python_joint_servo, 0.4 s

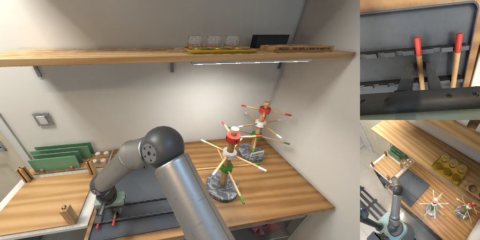R joints -25 43 27 102 -35 40 72, 429 371 24, 9 0 -100, 0 100 0, 23. Torso joints 548. Base. Head -9 30. Camera 22 137 724, 85 -13 -51, -15 -99 0
arm.servo_j([-0.436, 0.749, 0.468, 1.787, -0.608, 0.691, 1.264])
arm.gripper.move(0.023)
torso.move(0.548)
base.move(0.000, 0.000, 0.000)
head.move(-0.151, 0.532)

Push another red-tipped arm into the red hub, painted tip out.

arm.servo_j([-0.435, 0.750, 0.469, 1.786, -0.610, 0.689, 1.256])
arm.gripper.move(0.000)
